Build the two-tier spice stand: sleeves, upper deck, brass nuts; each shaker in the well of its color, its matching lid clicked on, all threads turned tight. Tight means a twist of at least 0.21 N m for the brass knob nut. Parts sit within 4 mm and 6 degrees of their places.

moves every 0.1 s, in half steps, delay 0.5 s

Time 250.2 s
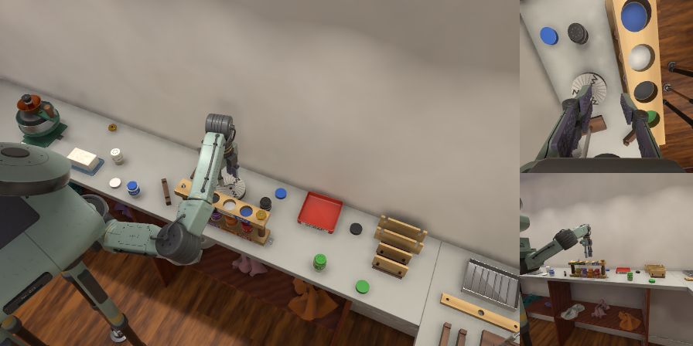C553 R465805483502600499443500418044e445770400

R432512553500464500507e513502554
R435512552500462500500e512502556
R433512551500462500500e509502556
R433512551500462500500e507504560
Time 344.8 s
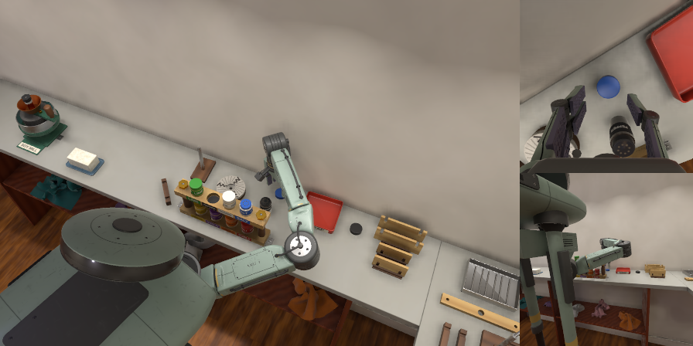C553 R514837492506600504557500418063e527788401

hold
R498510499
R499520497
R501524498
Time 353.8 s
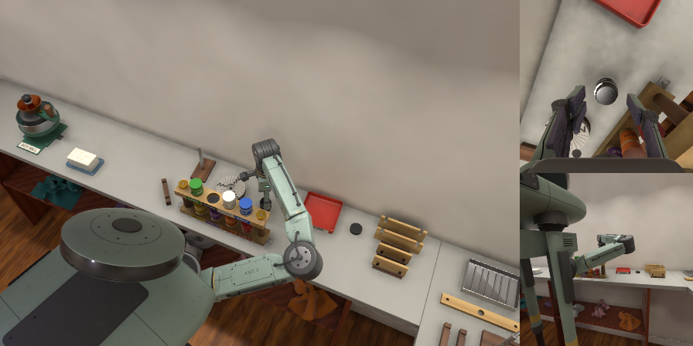C553 R502828475500600500508500400062e527781390

R500510500
R500504500
hold
hold
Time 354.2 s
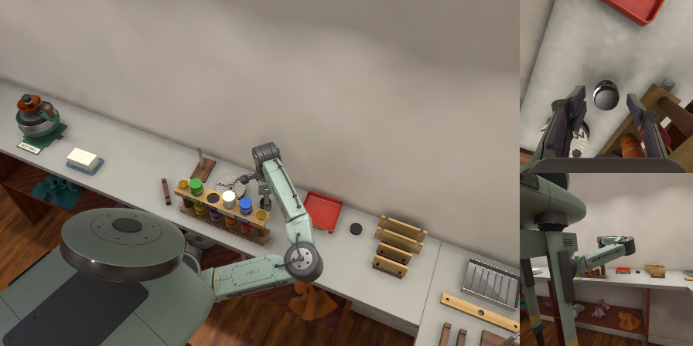C553 R502834475500600500508500400062e528783389

R500500500500500500492
hold
hold
hold
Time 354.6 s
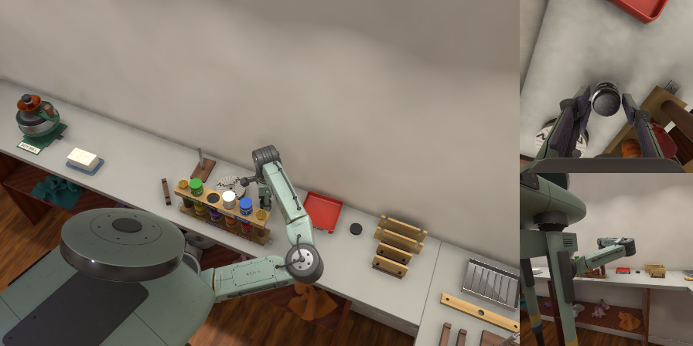C553 R502836475500600500508500400044e528785389

R500500500500500500494
hold
hold
hold
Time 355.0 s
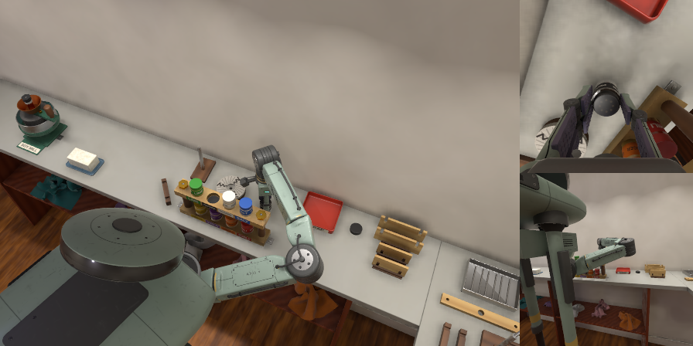C553 R502836475500600500508500400041e528785389

R490470502e494478503
R478438504e488462510
R460416508e483454520
R446414513e479452532
R435414516e474450536
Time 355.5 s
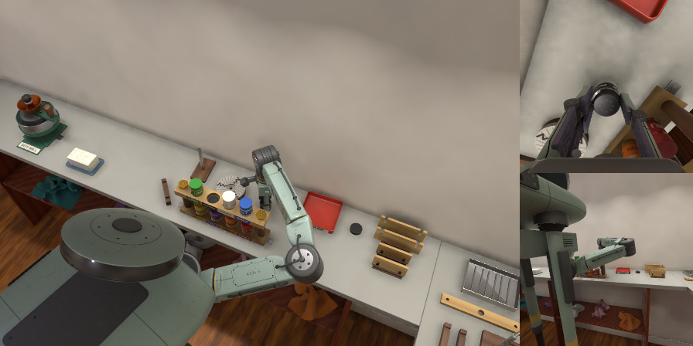C553 R502836475500600500508500400041e528785389

R429414515e471448539
R423418510
R424424504
R421436491e477474531
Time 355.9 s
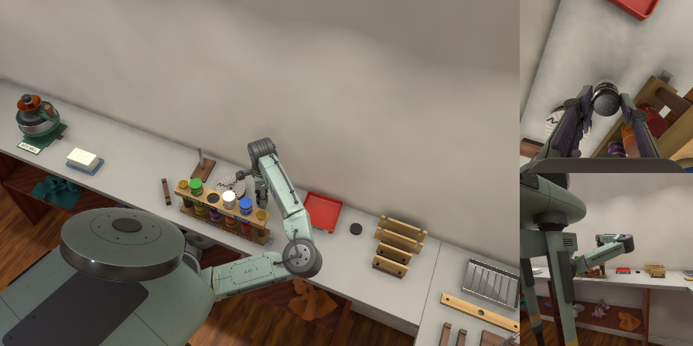C553 R496823476500600500508500400041e525776393

R421448475e486490527
R424472456
R431492442
R449510447
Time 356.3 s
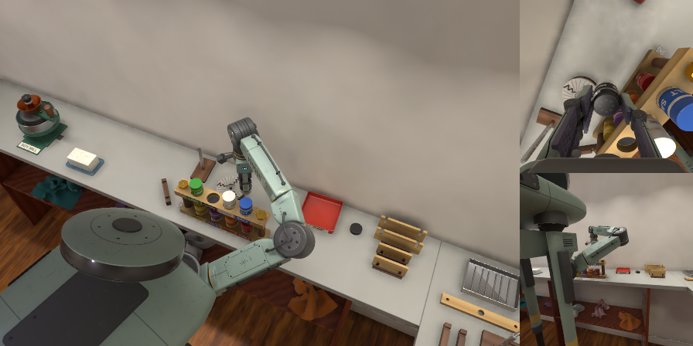C553 R482807479500600500508500400041e520768400

R466520462
R482518482
hold
hold
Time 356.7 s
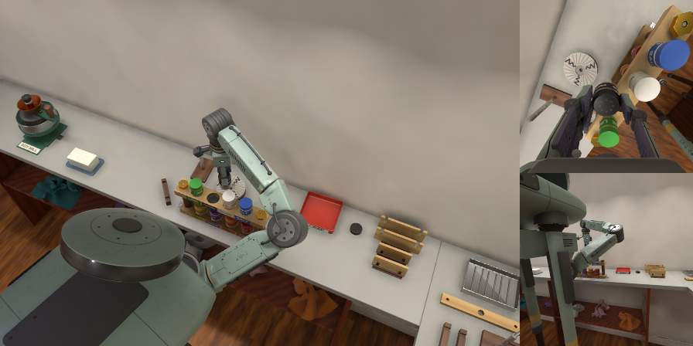C553 R466797474500600500508500400041e516763404

hold
R499506497
R499514497
R498522499
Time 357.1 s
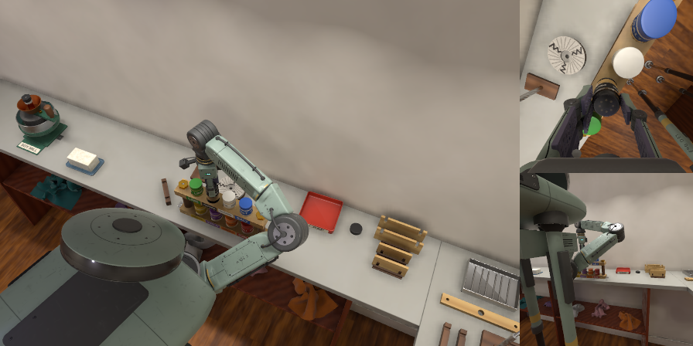C553 R458799466500600500508500400041e517763402

R500526500
R500522500
R500516500
R500508500
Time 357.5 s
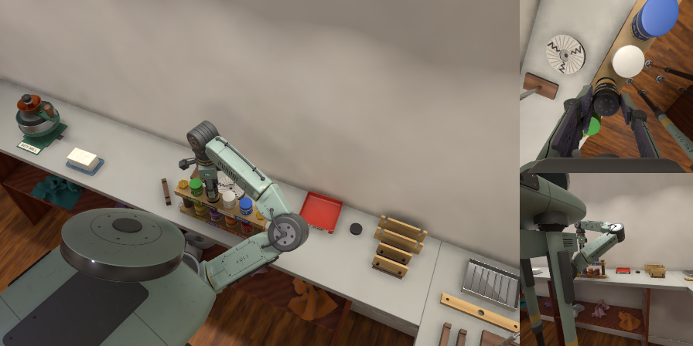C553 R457801465500600500508500400041e517763402

hold
hold
R500500500500500500515
hold
